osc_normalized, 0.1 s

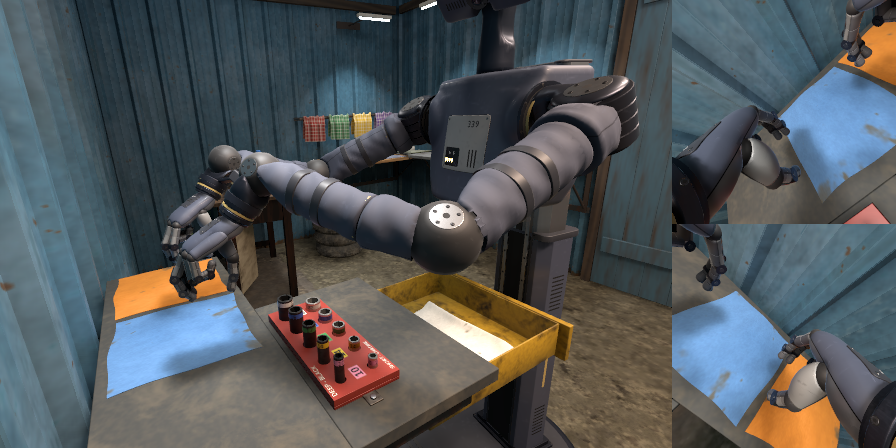R 685 -196 927, 2 1 -100, 95 31 2, 50, tips 15 15 125, 24 79 126, 7 79 125, -10 40 66, -21 39 60. L 660 -6 927, 2 0 -100, -100 5 -2, 50, tips 15 -14 124, 24 -79 125, 6 -79 126, -10 -40 66, -22 -40 59. Base. Camera 656 609 1207, -35 -89 -29, -93 38 -5

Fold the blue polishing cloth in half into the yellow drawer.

[0.020, 0.001, -0.027, 0.000, 0.000, 0.000, -0.04, 0.000, 0.000, 0.000, 0.000, 0.000, 0.000, 0.000, 0.000, 0.000, 0.000, 0.000, 0.000, 0.000, 0.000, 0.000, 0.020, 0.001, -0.027, 0.000, 0.000, 0.000, -0.04, 0.000, 0.000, 0.000, 0.000, 0.000, 0.000, 0.000, 0.000, 0.000, 0.000, 0.000, 0.000, 0.000, 0.000, 0.000, 0.000, 0.000, 0.000]
